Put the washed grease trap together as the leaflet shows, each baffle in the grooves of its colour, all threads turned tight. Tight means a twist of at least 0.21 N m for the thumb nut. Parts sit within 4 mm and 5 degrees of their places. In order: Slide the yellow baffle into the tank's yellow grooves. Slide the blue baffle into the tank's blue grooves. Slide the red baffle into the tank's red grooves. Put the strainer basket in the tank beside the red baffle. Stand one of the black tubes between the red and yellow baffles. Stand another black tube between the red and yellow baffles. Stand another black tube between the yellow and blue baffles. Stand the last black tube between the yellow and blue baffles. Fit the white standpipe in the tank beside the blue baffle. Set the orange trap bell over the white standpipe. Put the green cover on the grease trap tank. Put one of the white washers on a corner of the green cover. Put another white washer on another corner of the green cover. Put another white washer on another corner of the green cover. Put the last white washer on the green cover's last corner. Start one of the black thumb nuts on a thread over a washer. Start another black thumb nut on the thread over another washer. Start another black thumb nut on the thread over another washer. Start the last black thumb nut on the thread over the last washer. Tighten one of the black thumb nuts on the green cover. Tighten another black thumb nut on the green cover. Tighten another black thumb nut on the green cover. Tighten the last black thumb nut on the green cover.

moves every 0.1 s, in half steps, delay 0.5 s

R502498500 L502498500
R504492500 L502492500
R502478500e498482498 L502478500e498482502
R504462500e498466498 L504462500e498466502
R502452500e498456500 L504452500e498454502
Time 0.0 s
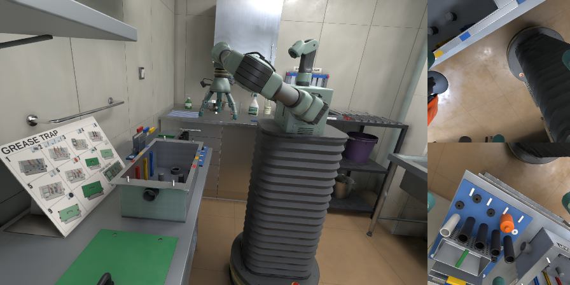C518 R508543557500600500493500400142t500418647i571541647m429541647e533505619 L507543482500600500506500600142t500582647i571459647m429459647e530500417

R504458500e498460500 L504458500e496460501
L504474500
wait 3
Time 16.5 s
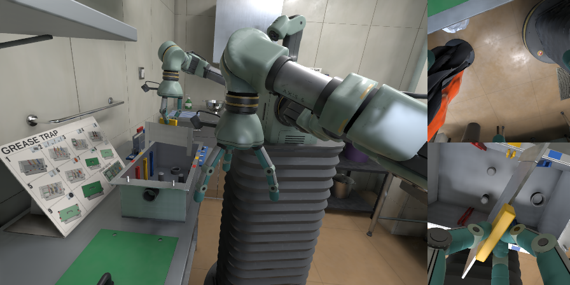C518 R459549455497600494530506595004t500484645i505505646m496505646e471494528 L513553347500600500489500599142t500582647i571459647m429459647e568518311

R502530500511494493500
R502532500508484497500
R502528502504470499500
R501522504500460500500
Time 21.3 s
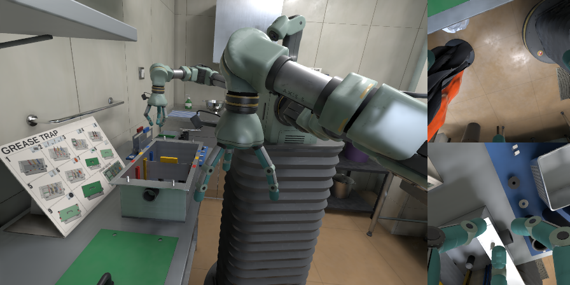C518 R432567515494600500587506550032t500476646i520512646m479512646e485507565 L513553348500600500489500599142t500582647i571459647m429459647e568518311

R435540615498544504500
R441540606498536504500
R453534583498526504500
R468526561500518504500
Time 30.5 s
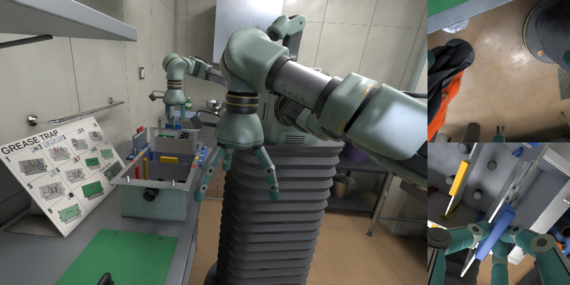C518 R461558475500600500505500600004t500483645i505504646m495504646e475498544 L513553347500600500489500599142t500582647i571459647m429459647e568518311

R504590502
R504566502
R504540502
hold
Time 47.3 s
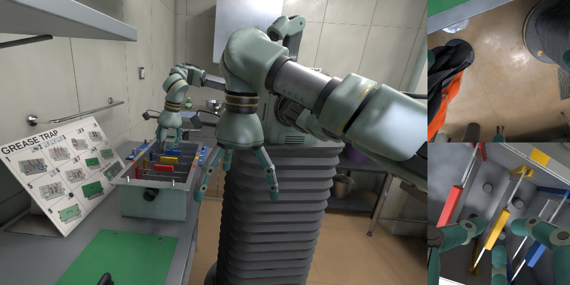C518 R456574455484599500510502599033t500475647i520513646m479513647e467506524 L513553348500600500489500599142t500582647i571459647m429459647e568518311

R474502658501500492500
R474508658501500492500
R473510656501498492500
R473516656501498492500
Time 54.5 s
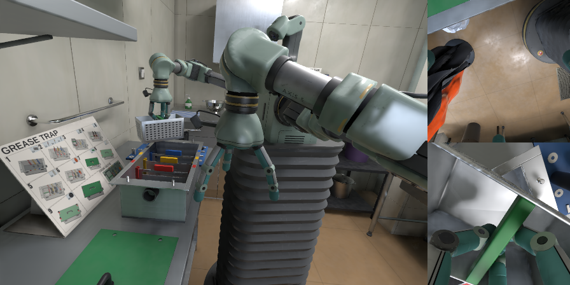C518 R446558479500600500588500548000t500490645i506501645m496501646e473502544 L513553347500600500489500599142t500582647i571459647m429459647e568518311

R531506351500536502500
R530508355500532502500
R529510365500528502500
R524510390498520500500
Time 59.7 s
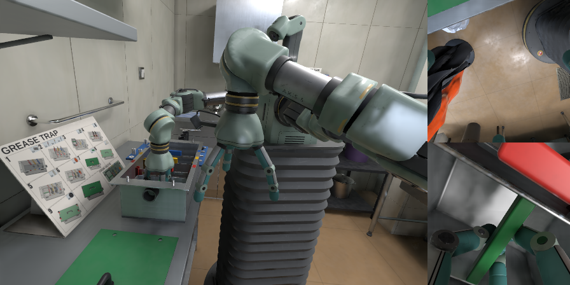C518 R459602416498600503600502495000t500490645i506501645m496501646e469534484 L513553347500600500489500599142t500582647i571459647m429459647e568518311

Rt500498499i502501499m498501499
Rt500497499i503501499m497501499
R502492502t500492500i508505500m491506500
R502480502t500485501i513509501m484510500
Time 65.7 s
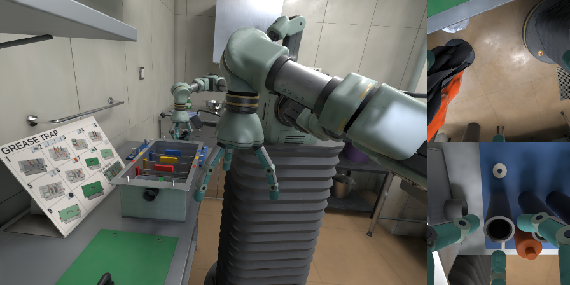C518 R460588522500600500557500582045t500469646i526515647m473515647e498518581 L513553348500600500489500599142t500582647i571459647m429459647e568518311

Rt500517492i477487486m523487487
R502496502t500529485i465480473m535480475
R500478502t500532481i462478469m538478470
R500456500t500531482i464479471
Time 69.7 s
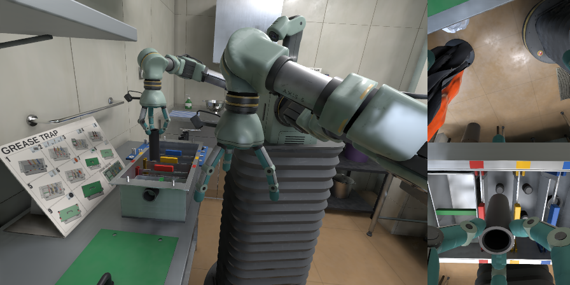C518 R447558444501600498554501584030t500476645i518511645m479512646e468500513 L513553347500600500489500599142t500582647i571459647m429459647e568518311

R501566504
R501566504
R504560502
R502550502
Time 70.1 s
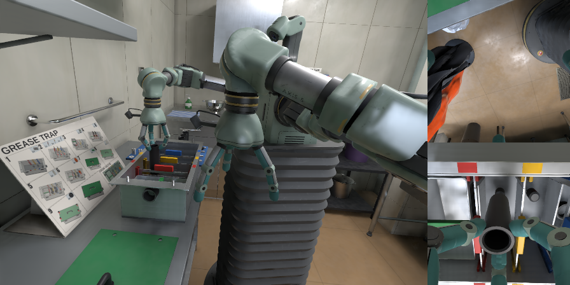C518 R447574444501600498554501584030t500476645i518511645m479512646e465510513 L513553347500600500489500599142t500582647i571459647m429459647e568518311

R504532502
hold
hold
hold
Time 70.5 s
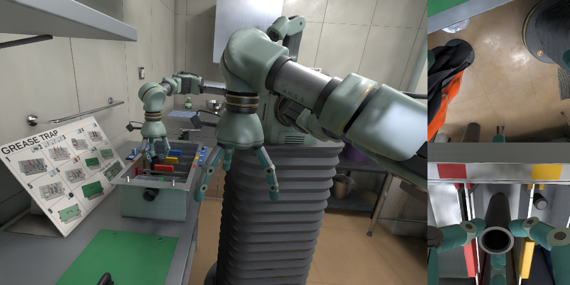C518 R447586444502600498554501584030t500476645i518510645m478512646e465518513 L513553347500600500489500599142t500582647i571459647m429459647e568518311

R502498502
hold
Rt500524488i473484482m530481479
Rt500508497i490494496m511493495
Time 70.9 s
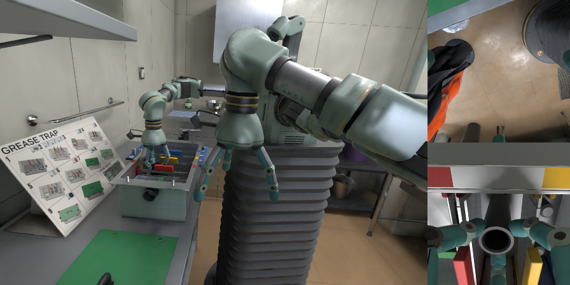C518 R447592444502600498554501584030t500476645i518510645m478512646e464522513 L513553347500600500489500599142t500582647i571459647m429459647e568518311

R502492502t500499500i501500500m499500500
R502480502t500498500i501501500m498501500
R502464502t500497500i502501500m498501500
R505446511t500497500i503501500m497501500
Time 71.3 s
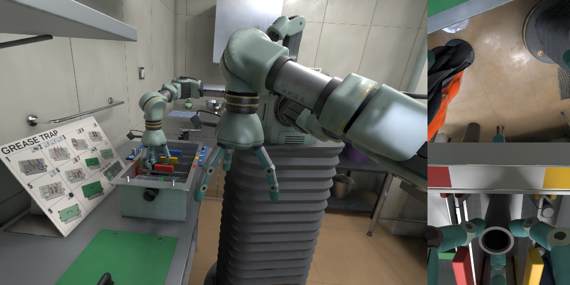C518 R447592444502600498554501584030t500476645i518510645m478512646e464522513 L513553347500600500489500599142t500582647i571459647m429459647e568518311

R507434525t500493500i509505500m495503500
R510426552t500495500
R514424578
R517428607500498500500t500499500
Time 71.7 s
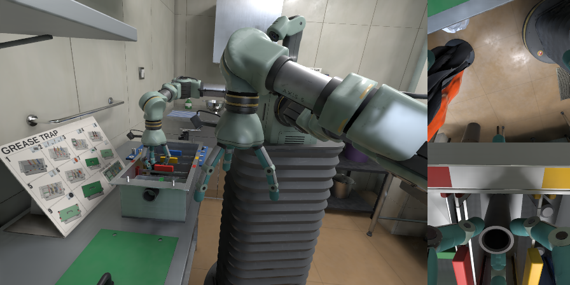C518 R447592444502600498554501584035t500473646i520512646m476513646e464522513 L513553347500600500489500599142t500582647i571459647m429459647e568518311

R520440629t500500501e526466618
R522456646502496500500e534476629
R523472654502494500500
R525488656502492500500
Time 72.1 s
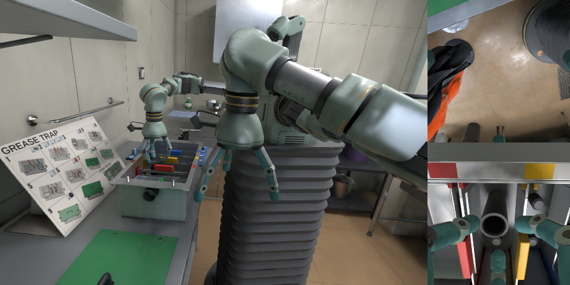C518 R448584447501600498554501584047t500467646i526515646m472515646e465516516 L513553347500600500489500599142t500582647i571459647m429459647e568518311

R523498658502492500500
R523508656502490500500
R523514656502490500500
R523520656502490500500
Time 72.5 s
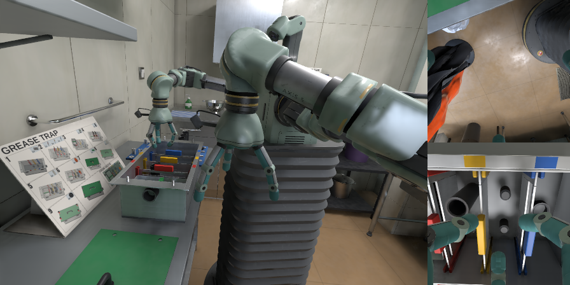C518 R450574464501600497553502585051t500466647i529517646m471516646e469510534 L513553347500600500489500599142t500582647i571459647m429459647e568518311

R523524656502492500500
R525530654502492500500
R526534652502492502500
R526538644
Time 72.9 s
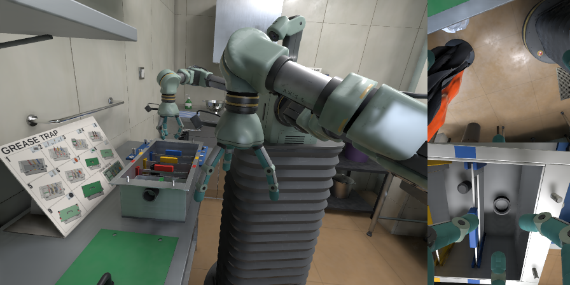C518 R453573488501600498550501587051t500467647i529517646m471516646e477509555 L513553347500600500489500599142t500582647i571459647m429459647e568518311

R524542632502494500500
R521542603502496500500
R517538573
R511526542
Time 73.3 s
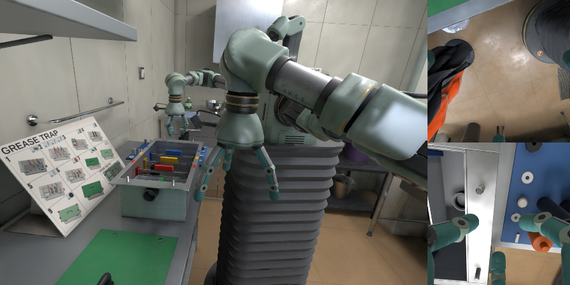C518 R457577511500600499546501589051t500467647i529517646m471516646e491511573 L513553348500600500489500599142t500582647i571459647m429459647e568518311

hold
hold
hold
hold
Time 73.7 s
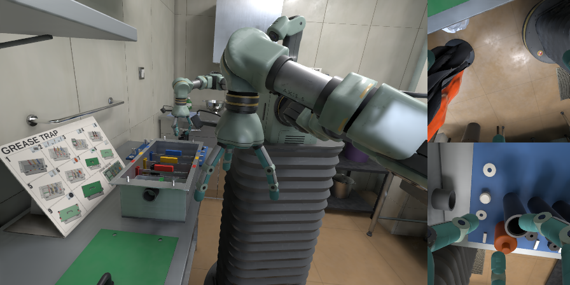C518 R460583532500600499543501590051t500467647i529517646m471516646e505515586 L513553348500600500489500599142t500582647i571459647m429459647e568518311

R502518500t500505500i497498501m503499501
R502534500500498500500m504498501
R502534500t500505500i496498500m504498500
R502522500t500505500i495497500m505497500
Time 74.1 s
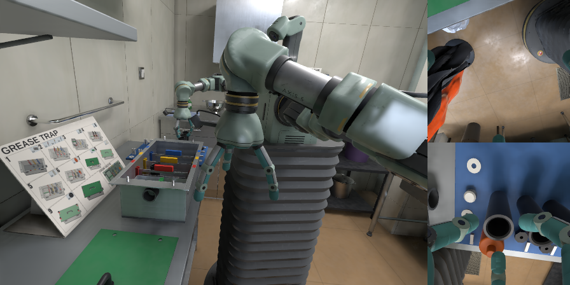C518 R461586537500600500542500591051t500467647i529517646m471516646e509517588 L513553348500600500489500599142t500582647i571459647m429459647e568518311

Rt500505500i495497500m505497500
Rt500505500i496497500m505497500
Rt500505500i495497500m505497500
Rt500506498i492496497m508496497
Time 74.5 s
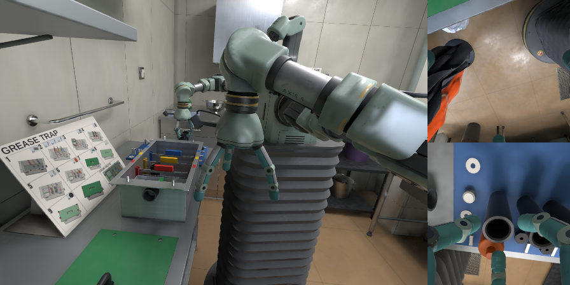C518 R461588537500600500542500591046t500470647i527516647m473516647e509518588 L513553348500600500489500599142t500582647i571459647m429459647e568518311

Rt500518491i477487487m523487487
R502496500t500529483i465480474m536479473
R502480500t500532480i462478469m539478468
R502460500
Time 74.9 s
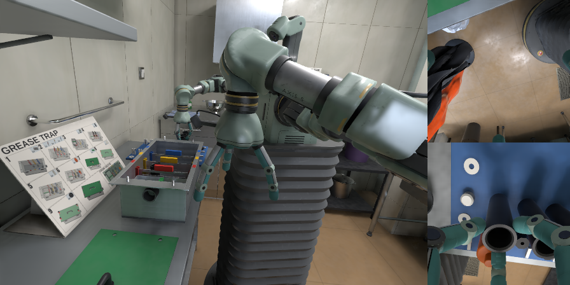C518 R461591537500600500541500591035t500475647i523513647m478513647e508519588 L513553348500600500489500599142t500582647i571459647m429459647e568518311

R502430496500496500500t500530481m538478469
R503404488500492500500t500530482i463477471
R506384470500484500500
R508374451500478500500e477438477
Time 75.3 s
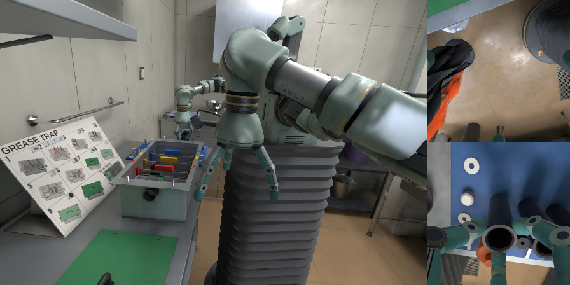C518 R461592537500600500541500591030t500478646i520512646m479512646e508519588 L513553348500600500489500599142t500582647i571459647m429459647e568518311

R513376429500472500500
R515382413500468500500
R517394397500466500500
R518406385500462500500
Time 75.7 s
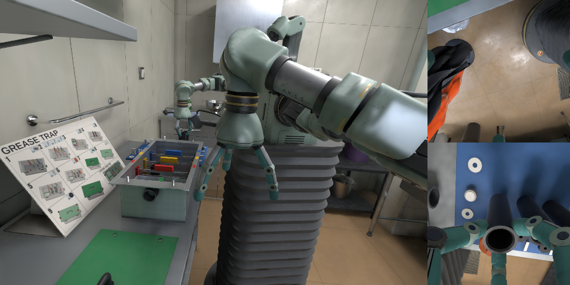C518 R462584537500600500540500592030t500479645i520513646m480512646e509516588 L513553348500600500489500599142t500582647i571459647m429459647e568518311

R520426373500460500500
R521442366500458500500
R521462360500458500500
R522476356500458500500
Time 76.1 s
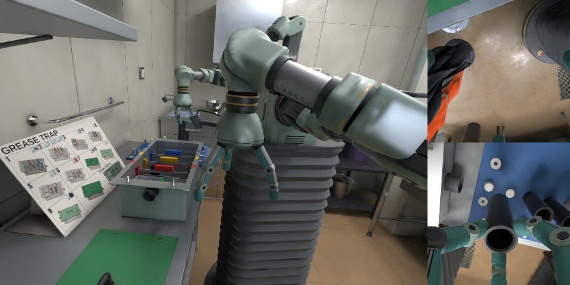C518 R463565528500600500528500596030t500479645i520512646m480512646e505507584 L513553348500600500489500599142t500582647i571459647m429459647e568518311

R522490356500458500500
R520500353498458500500
R518508353498460500500
R516510353498460500500
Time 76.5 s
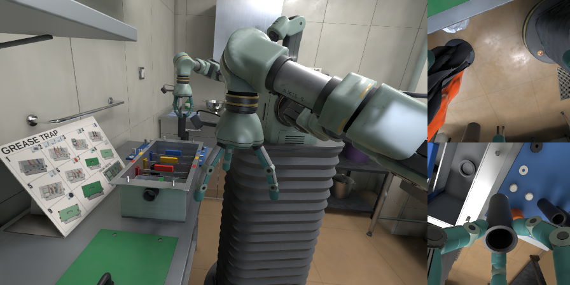C518 R465553509500600500508500600030t500479645i520512646m480512646e494498573 L513553348500600500489500599142t500582647i571459647m429459647e568518311

R516508353498464500500
R514506355498466500500
R511502360498470500500
R510502368498476500500
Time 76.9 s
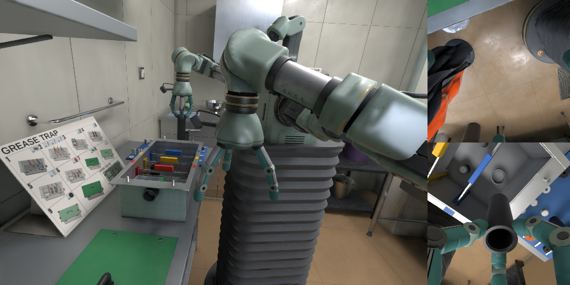C518 R467550487500600501486499599030t500479645i520512646m480512646e482493555 L513553347500600500489500599142t500582647i571459647m429459647e568518311

R509500392500482502500
R510500421500488502500
R508498453
R505498478
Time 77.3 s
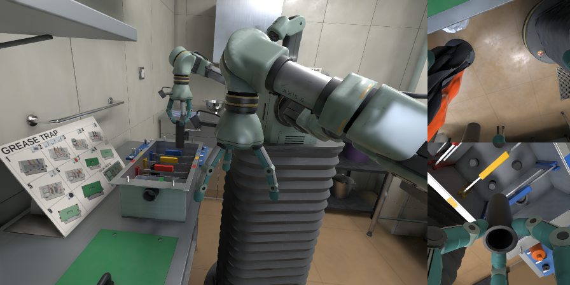C518 R469552464500600500467500594030t500479645i520512646m480512646e473492534 L513553347500600500489500599142t500582647i571459647m429459647e568518311

R503498494498498500500
hold
hold
hold
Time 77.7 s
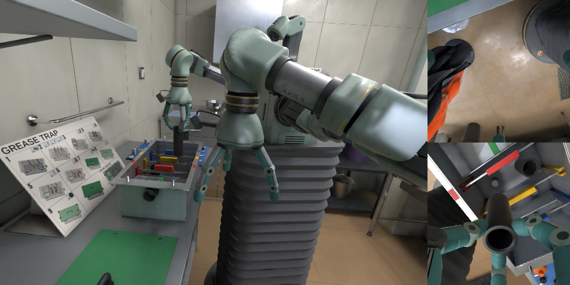C518 R470553446500600501456499590030t500479645i520512646m480512646e470492516 L513553347500600500489500599142t500582647i571459647m429459647e568518311

R504506500
R504520499502500500500
R504544499
R504566500
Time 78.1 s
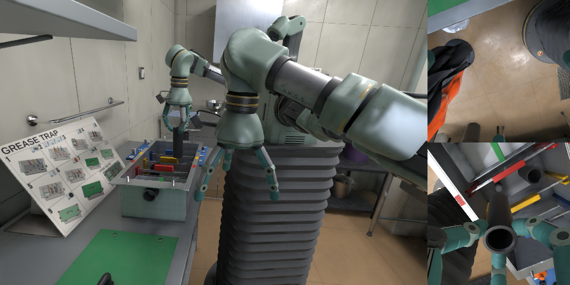C518 R470553443500600500455500589030t500479645i520512646m480512646e470492513 L513553348500600500489500599142t500582647i571459647m429459647e568518311

R504588502502500500500
R502602502
R504608502
R504604502
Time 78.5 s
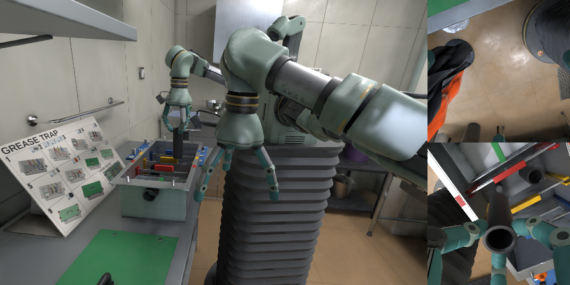C518 R470554442500600500455500589030t500479645i520512646m480512646e470492513 L513553347500600500489500599142t500582647i571459647m429459647e568518311

R504588502m539478469
R504572502
R502566502
R502566502
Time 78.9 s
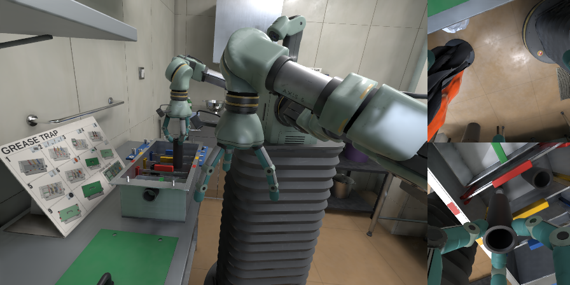C518 R470565442500600501455499589030t500479645i520512646m480512646e468499511 L513553347500600500489500599142t500582647i571459647m429459647e568518311

R502562502
R502550502
R504532502
hold
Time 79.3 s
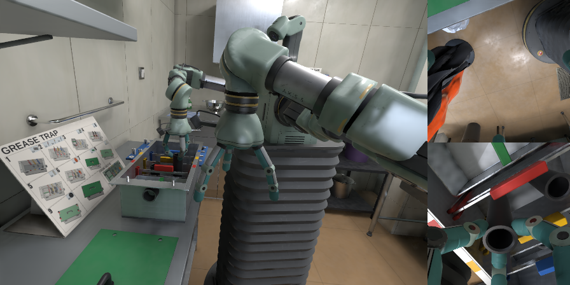C518 R470580442500600502455498589030t500479645i520512646m480512646e465509510 L513553347500600500489500599142t500582647i571459647m429459647e568518311

hold
hold
hold
R502498502t500516493i479487489m522487488
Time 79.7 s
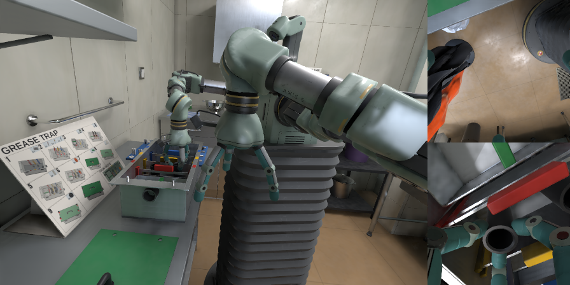C518 R470590442500600502455498589030t500479645i520512646m480512646e465516510 L513553347500600500489500599142t500582647i571459647m429459647e568518311

R502494502t500500501i499500500m501500500
R502482502t500498500i501501500m499501500
R501468504t500498500i502501500m498501500
R501454508t500497499i502501499m498501499
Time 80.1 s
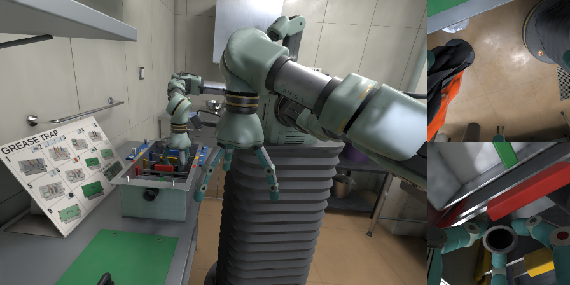C518 R471592442500600502454498589030t500479645i520512646m480512646e465517510 L513553347500600500489500599142t500582647i571459647m429459647e568518311

R500446518t500492500i506503500m494503500
R497436542t500491500i506503500m494503500
R496430566
R492430594500504500500
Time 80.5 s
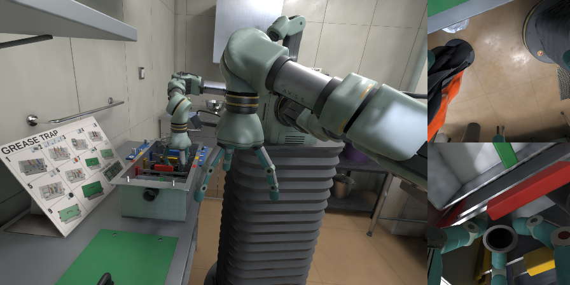C518 R471592442500600502455498589034t500477647i522514647m478513647e465517510 L513553347500600500489500599142t500582647i571459647m429459647e568518311

R492438614500510500500
R490450630500518500500
R491462640500524500500
R492472648500530500500
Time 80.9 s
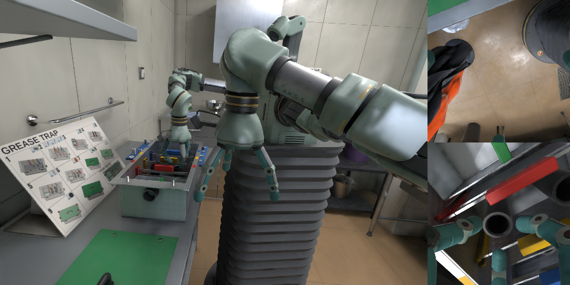C518 R470585444500600502454498589046t500470646i527516646m473516647e465512512 L513553347500600500489500599142t500582647i571459647m429459647e568518311

R493482650500536500500
R493490652500540500500
R493496652500544500500
R493500652500546500500
